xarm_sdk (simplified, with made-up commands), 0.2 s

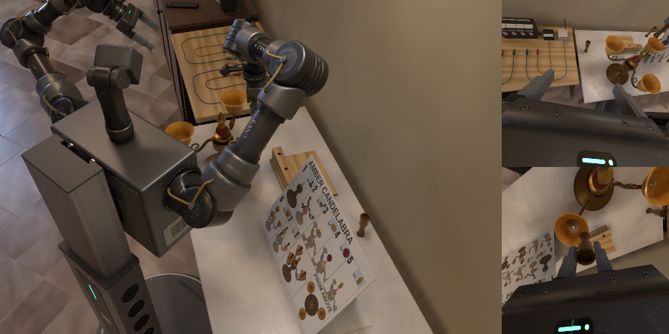R 444 -100 321, 1 0 -100, 75 66 1, 31. L 479 375 377, 46 -59 -67, -79 -61 -1, 110. Base. Camera -403 -797 1215, 53 45 -72, 64 -77 -1
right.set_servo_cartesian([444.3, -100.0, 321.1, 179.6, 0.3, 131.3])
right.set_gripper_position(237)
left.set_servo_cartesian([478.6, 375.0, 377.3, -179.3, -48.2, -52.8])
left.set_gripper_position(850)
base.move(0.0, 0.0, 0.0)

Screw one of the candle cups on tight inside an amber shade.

right.set_servo_cartesian([416.3, -111.3, 324.0, 180.1, 0.3, 139.3])
right.set_gripper_position(0)
left.set_servo_cartesian([478.4, 375.1, 377.2, -179.3, -48.2, -52.7])
base.move(-0.1, 0.0, 0.0)
